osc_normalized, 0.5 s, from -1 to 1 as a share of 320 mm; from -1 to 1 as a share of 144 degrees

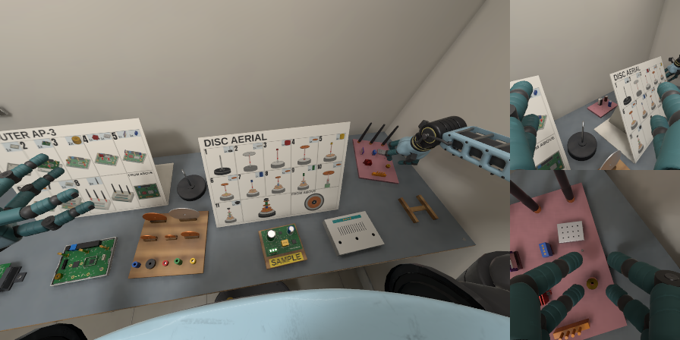R 492 -613 916, 34 -25 -91, -59 -81 0, 22, tips 19 -19 131, 19 19 131, -19 19 131, -19 -19 131. L 339 301 1181, 71 -70 -7, -70 -71 7, 112, tips 19 66 131, 19 -66 131, -19 -66 131, -19 66 131. Base. Camera 124 -12 1457, 57 -8 -81, -14 -99 0

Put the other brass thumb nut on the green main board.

[0.011, 0.007, -0.099, 0.000, -0.001, 0.000, 0.61, 0.000, 0.000, 0.000, 0.000, 0.000, 0.000, 0.000, 0.000, 0.000, 0.000, 0.000, 0.000, 0.000, 0.000, 0.000, 0.000, 0.000, 0.000, -1.00, 0.000, 0.000, 0.000, 0.000, 0.000, 0.000, 0.000, 0.000, 0.000, 0.000, 0.000, 0.000, 0.000, 0.000, 0.000]
